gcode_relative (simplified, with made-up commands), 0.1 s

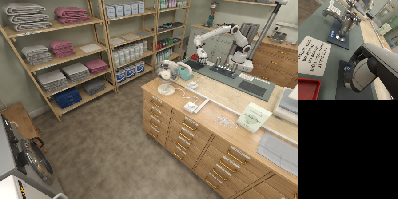R 499 -447 883, 0 -1 -100, 64 77 -1, 7, tips 24 45 154, 25 84 156, 9 63 95, -14 58 85, -30 58 77. Base. Camera 2167 -426 1662, -69 -29 -66, -40 91 2

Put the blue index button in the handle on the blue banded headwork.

G91 G1 X0.0 Y1.5 Z5.0 A0.1 B-0.1 C-4.2 S0.0
M100 (thumb) 0.8 1.2 -0.3
M100 (index) 0.3 -0.9 0.1
M100 (middle) 0.1 0.4 -1.6
M100 (ring) 0.2 0.1 -1.2
